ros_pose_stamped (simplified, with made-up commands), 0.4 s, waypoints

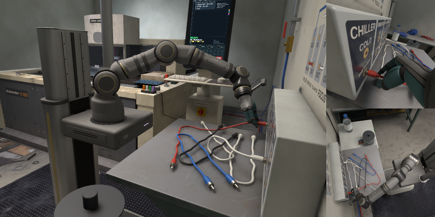R 627 143 51, 53 -5 -85, -13 -99 -3, 6, tips 13 26 105, 13 53 105, 5 37 62. Base. Camera 633 -671 318, -41 87 -28, 90 44 3
pose: {position: {x: 0.6266, y: 0.1434, z: 0.0513}, orientation: {x: 0.959, y: -0.067, z: 0.275, w: 0.005}}
gripper: {position: 0.0062}
thumb: {thumb_x: 0.0125, thumb_y: 0.0260, thumb_z: 0.1049}
index: {index_x: 0.0128, index_y: 0.0527, index_z: 0.1053}
middle: {middle_x: 0.0052, middle_y: 0.0369, middle_z: 0.0622}
base: {forward: 0.0000, left: 0.0000, turn_left: 0.000}

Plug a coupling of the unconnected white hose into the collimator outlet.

pose: {position: {x: 0.6044, y: 0.1372, z: 0.0855}, orientation: {x: 0.960, y: -0.032, z: 0.278, w: -0.002}}
gripper: {position: 0.0059}
thumb: {thumb_x: 0.0124, thumb_y: 0.0254, thumb_z: 0.1046}
index: {index_x: 0.0125, index_y: 0.0524, index_z: 0.1053}
middle: {middle_x: 0.0051, middle_y: 0.0369, middle_z: 0.0624}
base: {forward: -0.0001, left: 0.0000, turn_left: 0.000}
